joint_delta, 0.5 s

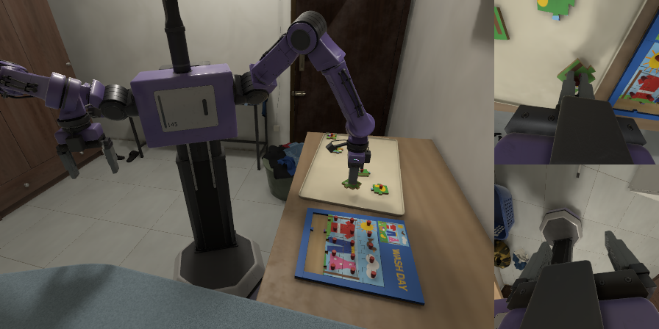R joints 155 63 42 127 86 104 -161, 381 -248 295, 0 0 -100, 0 -100 0, 94. L joints 139 22 -47 114 45 -32 -9, 298 552 79, 0 1 -100, 91 -42 0, 11. Torso joints 751. Base. Camera 1068 89 649, -86 9 -50, 15 99 -7

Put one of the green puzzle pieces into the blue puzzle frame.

R499501500500500499501500 L438293658549647497878489 B500500500
